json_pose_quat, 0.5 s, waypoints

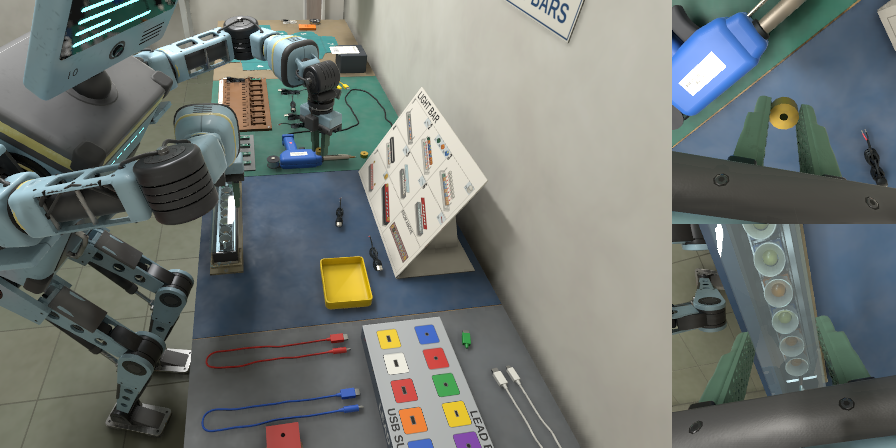R 344 52 96, 0 -1 -100, 96 28 0, 53. L 533 332 91, 0 0 -100, 82 -57 0, 23. Base. Camera 675 -747 770, -6 75 -66, 99 12 4
{"right": {"position": [0.344, 0.052, 0.096], "rotation": [0.002, 0.602, 0.799, -0.002], "gripper": 0.053}, "left": {"position": [0.533, 0.332, 0.091], "rotation": [0.001, -0.887, -0.463, 0.000], "gripper": 0.023}, "base": [0.000, 0.000, 0.000]}

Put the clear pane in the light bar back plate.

{"right": {"position": [0.333, 0.086, 0.074], "rotation": [0.000, 0.601, 0.799, -0.002], "gripper": 0.048}, "left": {"gripper": 0.017}}
